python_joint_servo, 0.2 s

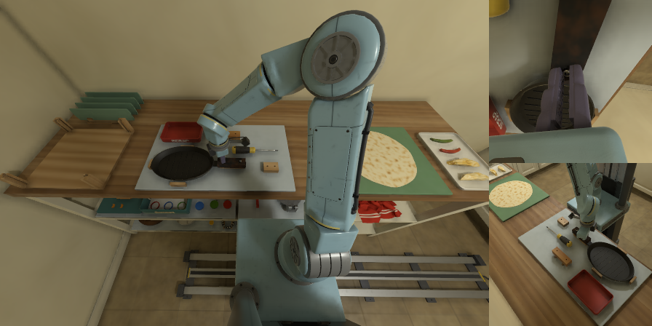R joints -4 28 48 120 -44 52 -57, 372 273 72, 0 0 -100, -92 -40 0, 8. Torso joints 474. Camera 11 185 590, 55 1 -83, 1 -100 0
arm.servo_j([-0.065, 0.493, 0.842, 2.092, -0.762, 0.909, -0.989])
arm.gripper.move(0.008)
torso.move(0.474)

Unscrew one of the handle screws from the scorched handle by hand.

arm.servo_j([0.013, 0.534, 0.950, 2.093, -0.845, 0.945, -1.419])
arm.gripper.move(0.000)
